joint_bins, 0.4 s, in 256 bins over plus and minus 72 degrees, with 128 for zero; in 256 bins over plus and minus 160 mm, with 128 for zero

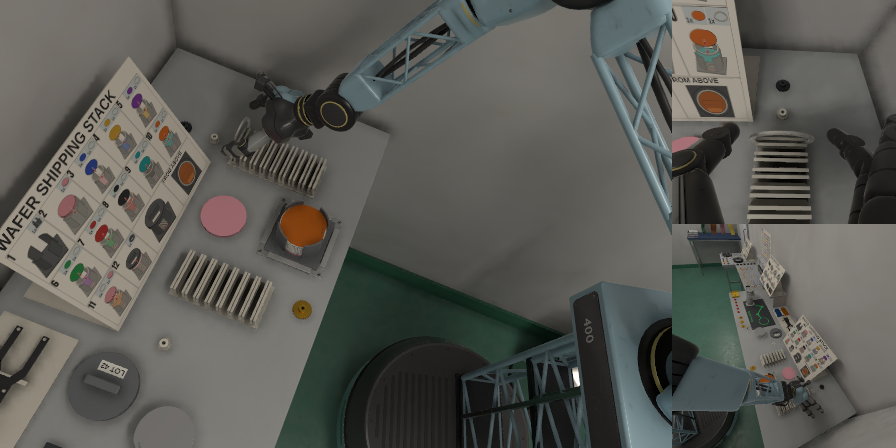R joints 58 66 20 96 -28 -19 78, 735 -505 102, 68 -18 -71, -26 -97 0, 112, tips 0 -69 176, 30 122 160, 0 66 178, -30 125 157. Torso joints 746. Camera 640 159 1008, -13 -45 -88, -98 -9 19

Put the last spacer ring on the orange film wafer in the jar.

127 133 127 124 128 126 127 189 128 128 128 128 128 128 128 128 128 128 128 128 129
